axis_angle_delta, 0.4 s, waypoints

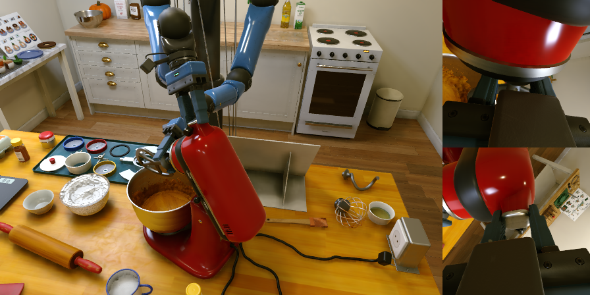R 771 -144 466, 61 12 -79, 60 58 55, 36. L 729 -226 318, 79 -54 -29, -11 -60 79, 44. Base. Camera 1371 -194 837, -79 14 -60, 17 98 1

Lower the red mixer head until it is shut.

right position: -0.3 -0.3 -0.3; rotation: 0.10 -0.86 0.50 0.6; gripper: 0.0
left position: 1.4 1.4 1.1; rotation: 0.11 -0.30 0.95 0.9; gripper: 3.4
base: 0.0 0.0 0.0
